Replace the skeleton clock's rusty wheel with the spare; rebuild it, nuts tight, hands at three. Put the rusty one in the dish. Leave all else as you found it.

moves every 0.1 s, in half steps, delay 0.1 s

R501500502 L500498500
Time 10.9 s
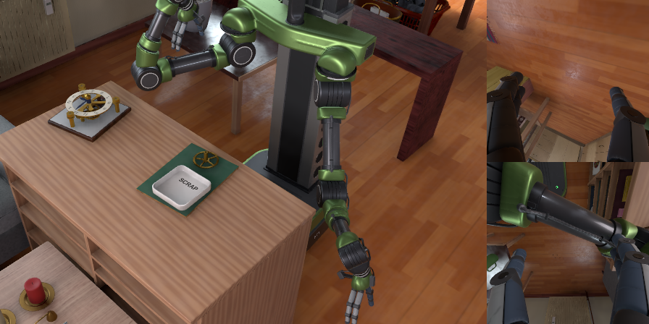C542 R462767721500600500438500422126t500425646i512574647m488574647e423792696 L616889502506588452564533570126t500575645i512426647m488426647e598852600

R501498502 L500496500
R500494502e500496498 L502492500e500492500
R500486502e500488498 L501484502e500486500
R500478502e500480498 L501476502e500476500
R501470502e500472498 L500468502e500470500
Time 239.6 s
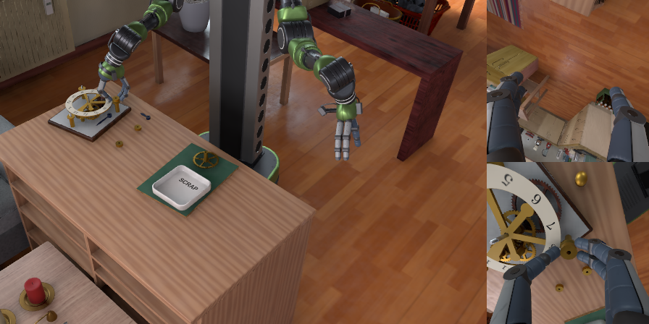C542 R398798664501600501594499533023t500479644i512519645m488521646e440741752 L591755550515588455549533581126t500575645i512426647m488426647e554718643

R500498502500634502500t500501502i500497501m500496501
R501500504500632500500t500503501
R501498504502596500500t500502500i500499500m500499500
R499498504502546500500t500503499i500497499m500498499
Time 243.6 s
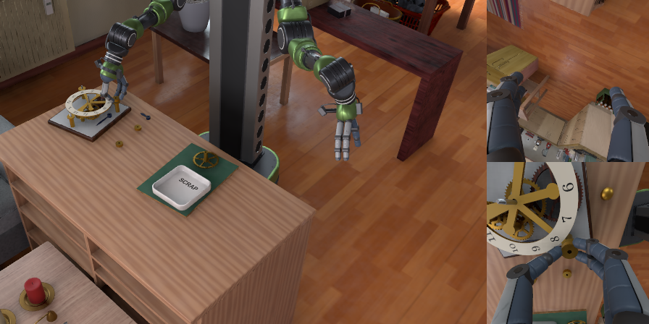C542 R398798663500600500558500581016t500484644i512516646m488518646e442741757 L591755550515588455549533581126t500575645i512426647m488426647e554718643

R499498506500544498500t500499500i500501500m500501500
R499500506500582498500t500498500i500502500m500502500
R499500504500612500500t500497500i500504500m500504500
R499498504500626502500t500497500i500504500
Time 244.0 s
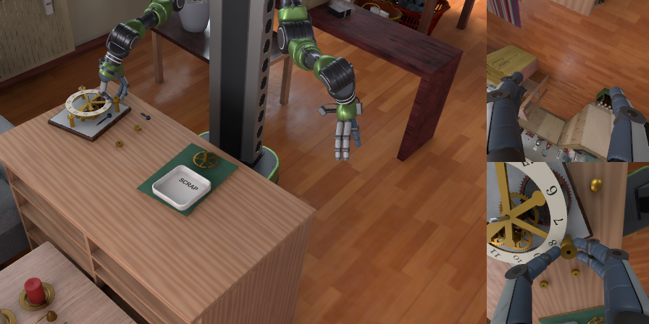C542 R398798664501600500581499559020t500481644i512517646m488519646e442741756 L591754550515588455549533581126t500575645i512426647m488426647e554718643

R498498501500632502500
R498498501500634502500t500500501i500499501m500498501
R500498502500634500500t500503501i500497501m500496501
R500498502502632500500i500496501
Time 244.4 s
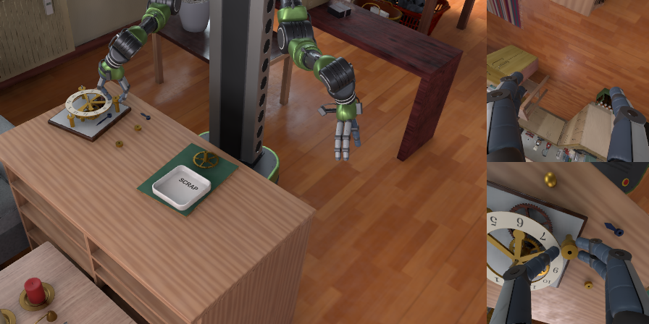C542 R398798664500600499598499482025t500479645i512520646m488521647e439740746 L591755550515588455549533581126t500575645i512426647m488426647e554718643

R500498502502596500500t500500501i500499500m500499500
R498498501502546500500t500504498i500496498m500496498
R500498502500478498500t500510495i500491496m500490496
R498498501500420498500t500515493i500487495m500486495
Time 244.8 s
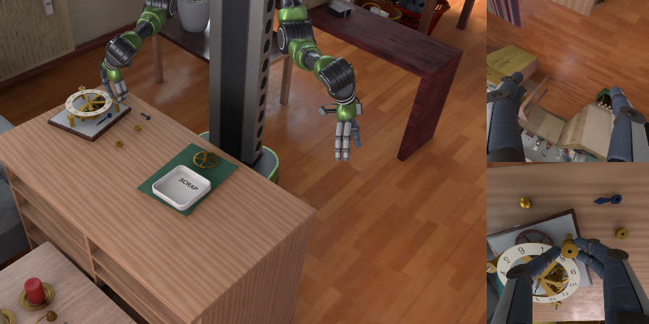C542 R398798664500600500577500436020t500481645i512518647m488519647e436739736 L591755550515588455549533581126t500575645i512426647m488426647e554718643

R498498501500384498500
R500498502500370500500t500513495i500488496
R500498502498366500500
R500498502498366500500
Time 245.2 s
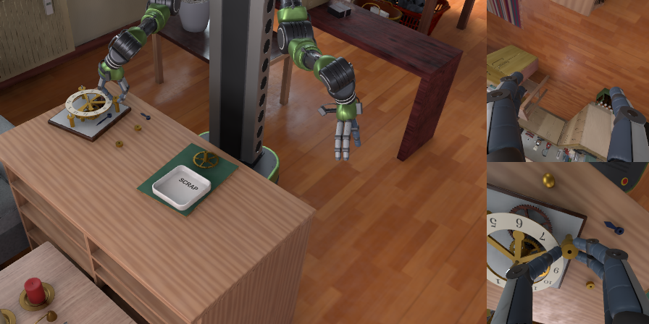C542 R398798664501600501600499499015t500484644i512516646m488517646e439740745 L591755550515588455549533581126t500575645i512426647m488426647e554718644

R500498502498368500500
R501498502498374501500t500512495
R500496502498404501500t500506498i500495498m500495498
R500496502498446501500t500500499i500501500m500501500
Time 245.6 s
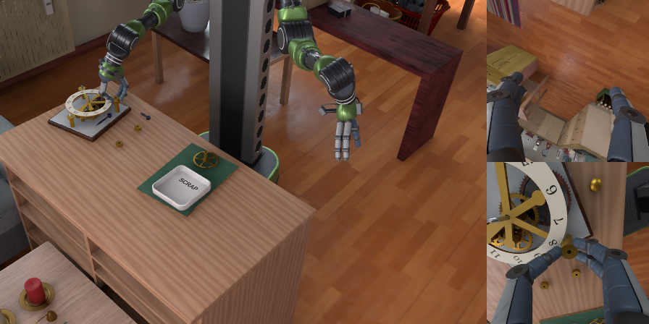C542 R398798663500600501570499571016t500483644i512515646m488517646e442741755 L591755550515588455549533581126t500575645i512426647m488426647e554718643

R499498504498506500500t500499500i500502500m500502500
R499498504498562500500t500498500i500503500m500503500
R499498504498602500500t500497500i500504500m500504500
R497498503498624500500m500503500
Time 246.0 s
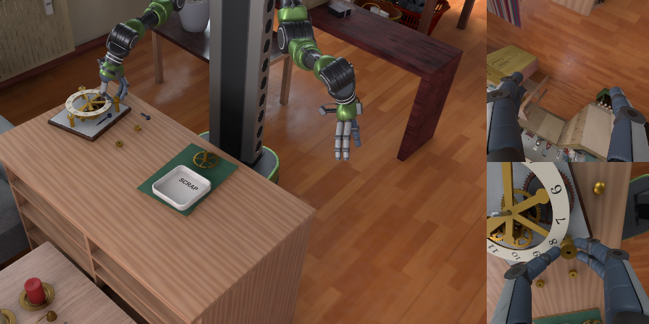C542 R398798664500600501576499565021t500480644i512518646m488520646e442741756 L591755550515588455549533581126t500575645i512426647m488426647e554718643

R497498503500632500500t500498500
R498498501500634502500i500502500m500501500
R500498502500634502500t500501501i500496500m500496500
R500498502500634502500
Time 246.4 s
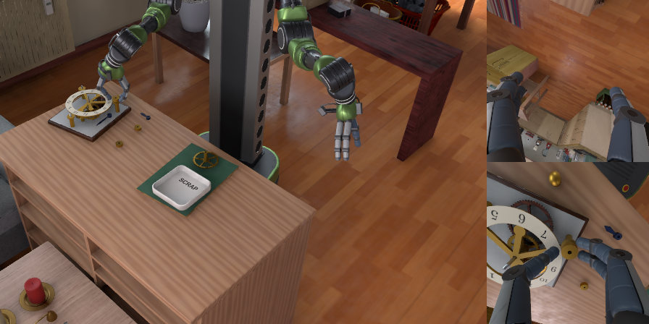C542 R398798664501600500599499490026t500478644i512521646m488522646e439741747 L591755550515588455549533581126t500575645i512426647m488426647e554718643

R499498504502612500500t500502501m500496500
R499498504502568499500t500503501i500501500m500496500
R500500502500506498500t500501501i500500501m500499500
R500500502500440498500t500502499i500497499m500497499
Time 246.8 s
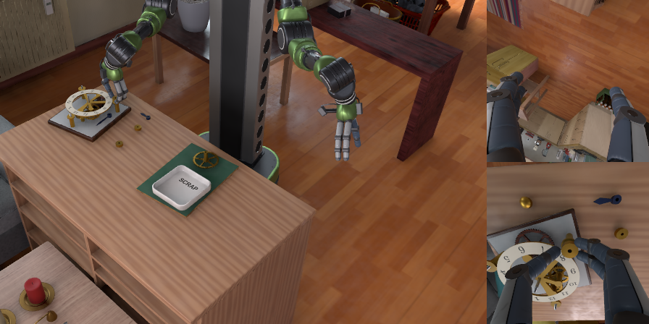C542 R398797664500600500576500436021t500481645i512519647m488519647e436739736 L591755550515588455549533581126t500575645i512426647m488426647e554718643

R500500502500394498500t500507496i500492497m500492497
R500500502500374500500t500513494i500488495m500489496
R500500502500368500500t500514494i500487495m500488496
R500498502498366500500t500513495i500488496
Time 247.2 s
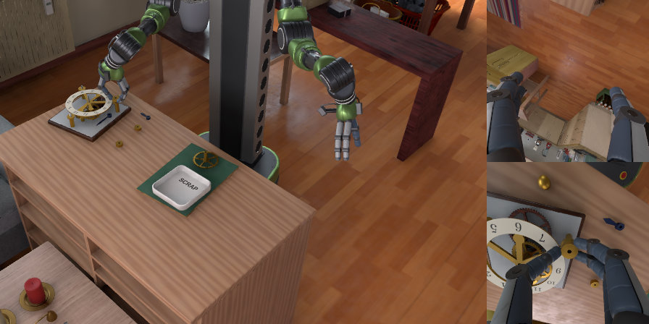C542 R398798664501600501600499491017t500483644i512517646m488517646e438740744 L591755550515588455549533581126t500575645i512426647m488426647e554718644

R500498502498366500500i500488496
R500498502498370500500
R500498502498388501500
R500498502496428501500
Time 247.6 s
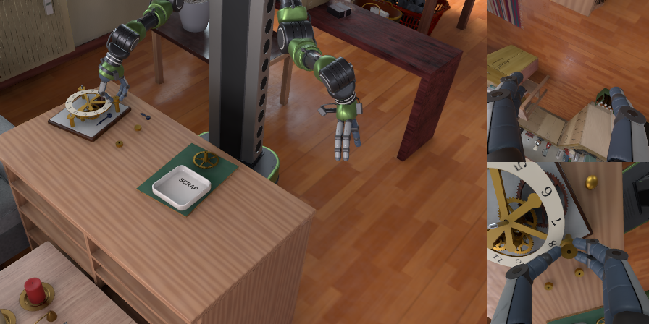C542 R398798663501600502575498566016t500483644i512516646m488517646e441741754 L591755550515588455549533581126t500575645i512426647m488426647e554718643

R498498501496466501500
hold
R497498503
hold
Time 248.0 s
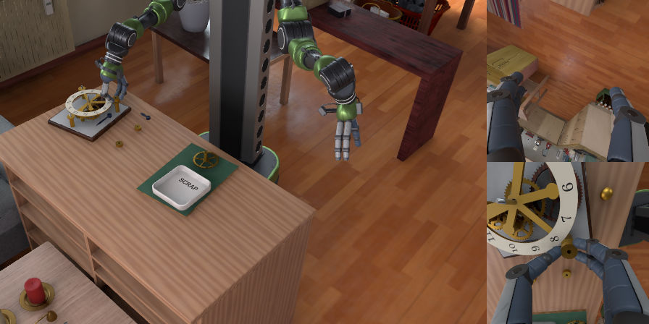C542 R398798663500600500558500581016t500483644i512516646m488517646e442741757 L591755550515588455549533581126t500575645i512426647m488426647e554718643

Rt500509497i500493498m500492498
Rt500502499i500498499m500498499
R499498504500514500500t500499500i500501500m500501500
R499498504500552500500t500498500i500502500m500502500
R499498504500590500500t500497500i500503500m500503500
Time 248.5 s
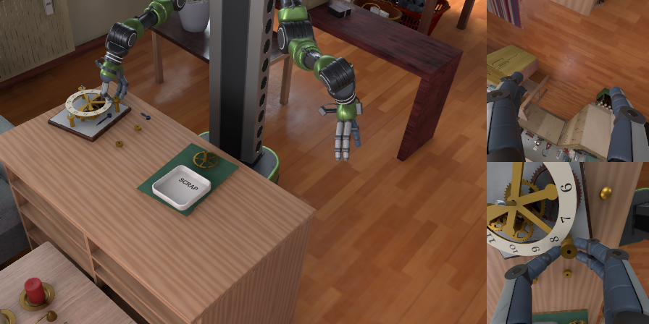C542 R398798663500600500560500580019t500481644i512517646m488518646e442741757 L591755550515588455549533581126t500575645i512426647m488426647e554718643

R497498503500618500500t500497500i500504500m500503500
R498498501500628500500
R498498501500632502500i500503500m500503500
R500498502500634502500t500502501i500497500m500496500
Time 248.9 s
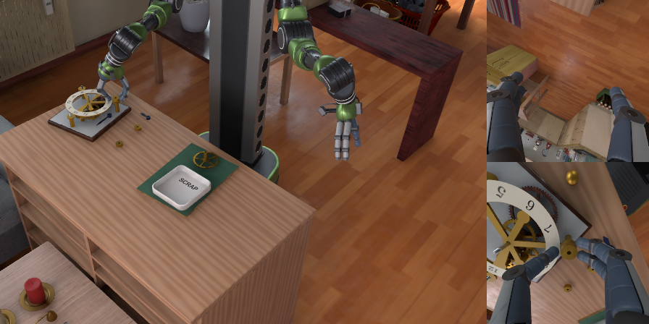C542 R398798664501600500598499519026t500478644i512521646m488521646e440741751 L591755550515588455549533581126t500575645i512426647m488426647e554718643

R499498504500634502500
R499498504500626500500t500503501
R499498504502586500500t500504500i500497500m500497500
R500498502502534499500t500503499i500498500m500497499
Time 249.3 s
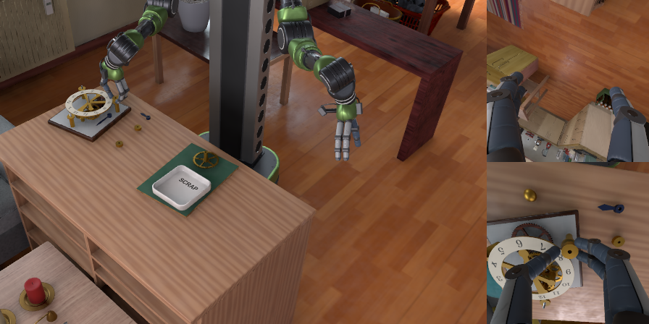C542 R398797664500600499586500450022t500480645i512518646m488519647e437740739 L591755550515588455549533581126t500575645i512426647m488426647e554718643

R498500501500466498500t500507497i500494498m500492497
R498500501499412498500t500513494i500489496m500488495
R498500501500380500500t500513494i500488496m500488496
R500498500500368500500t500514495i500487496m500487496
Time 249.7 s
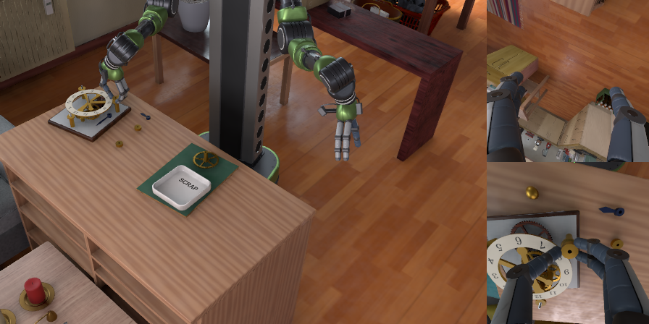C542 R398798664501600500593499464017t500483644i512517646m488518646e437740740 L591755550515588455549533581126t500575645i512426647m488426647e554718644

R500498500500366500500t500513495
R500498500498366500500i500489496
R500498502498370500500
R500498502498378500500t500512496i500491497m500490497
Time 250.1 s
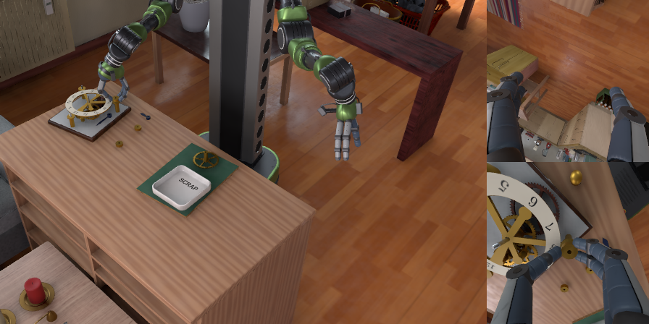C542 R398797664501600502590499544016t500483644i512516646m488517646e440741751 L591755550515588455549533581126t500575645i512426647m488426647e554718643

R500498502496412501500t500505499i500496499m500496499
R500498502496458501500t500499500i500501500m500501500
R499500504498520500500t500498500i500502500m500502500
R499500504500572498500t500497500i500503500m500503500
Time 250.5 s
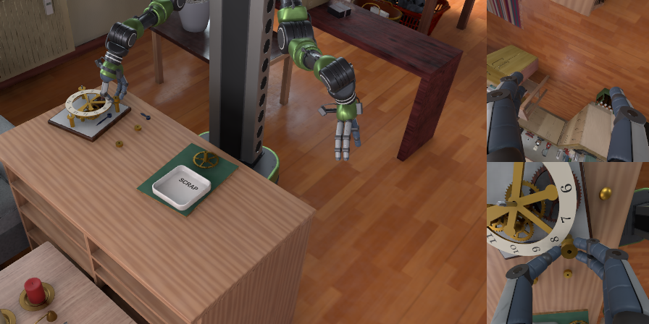C542 R398797663500600500561500580019t500481645i512517646m488518647e442741757 L591755550515588455549533581126t500575645i512426647m488426647e554718643

R499500504500608500500t500497500i500504500m500504500
R500498502498624501500
R498498501498632501500t500498500i500504500
R498498501500634502500t500499501i500500501m500499500
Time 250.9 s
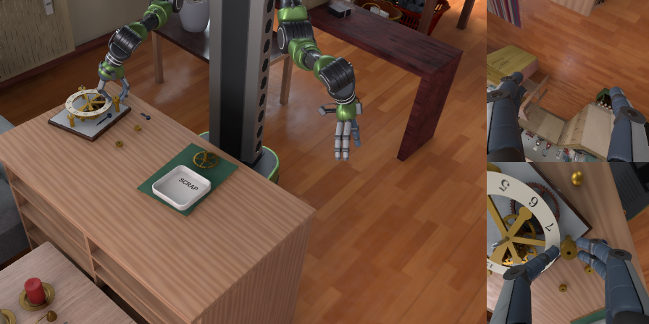C542 R398798664501600500596499527026t500478645i512521646m488522647e441741753 L591755550515588455549533581126t500575645i512426647m488426647e554718643

R499498504500634500500t500503501i500496500m500495500
R501498504500634500500
R499498504502604500500t500505500i500495500m500495500
R500498502502558500500t500503499i500497499m500498499
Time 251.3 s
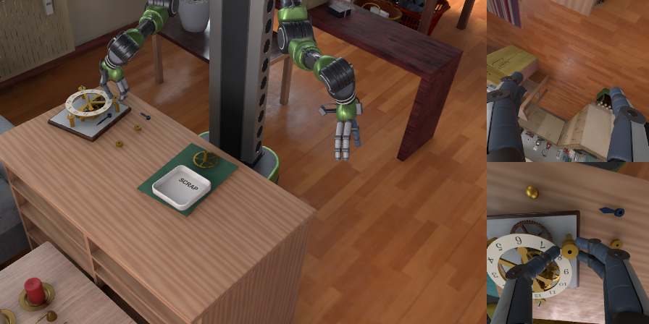C542 R398797664500600499585499448021t500480646i512519647m488519647e437740740 L591755550515588455549533581126t500575645i512426647m488426647e554718643

R498498501502492499500t500507497i500494498m500494498
R498500501500430498500t500513495i500489496m500489496
R498500500500388498500t500514493i500487495m500487495
R500498500498370500500t500515494i500486495m500487496
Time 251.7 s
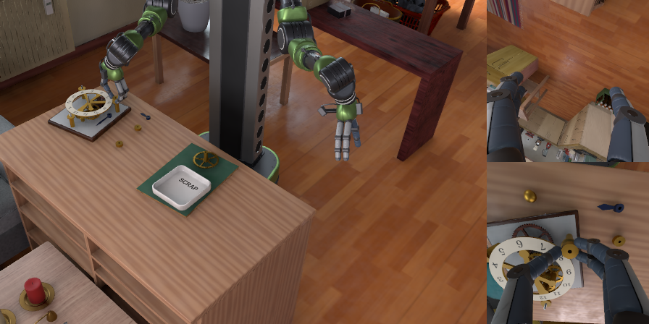C542 R398798664500600500590500457017t500483645i512518646m488518646e437739738 L591755550515588455549533581126t500575645i512426647m488426647e554718644

R500498500498366500500i500486495
R500498502498366500500
R500498502500370500500
R501498502498374500500
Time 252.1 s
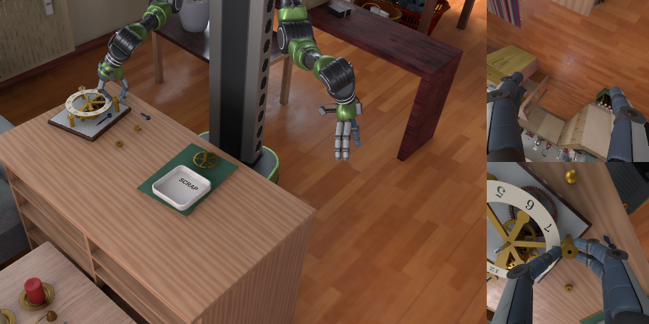C542 R398798664501600501596499527016t500483644i512517646m488517646e440741751 L591755550515588455549533581126t500575645i512426647m488426647e554718643

R500498502498396501500
R500498502496436501500
hold
hold
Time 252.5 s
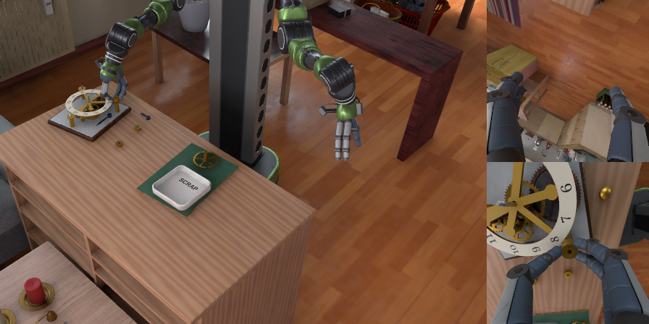C542 R398797663500600501561500580016t500483644i512516646m488516646e442741757 L591755550515588455549533581126t500575645i512426647m488426647e554718643

Rt500513495i500489496m500490496
Rt500510496i500491497m500493497
Rt500505498i500495498m500496498
R499498504500502500500t500501500i500499500m500499500
